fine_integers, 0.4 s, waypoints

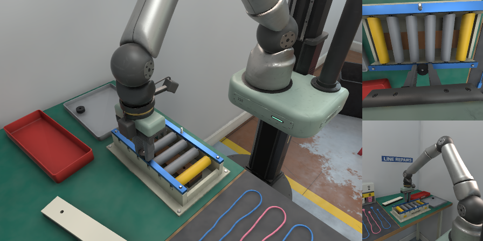R 550 5 75, 0 0 -100, -7 100 0, 24. Base. Camera 786 392 539, -52 -57 -64, -73 68 -1
54967,533,7482,-1052,31392,31,2396,0,0,0

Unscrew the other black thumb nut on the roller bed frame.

54978,549,7460,-1135,31389,31,3896,1,17,0
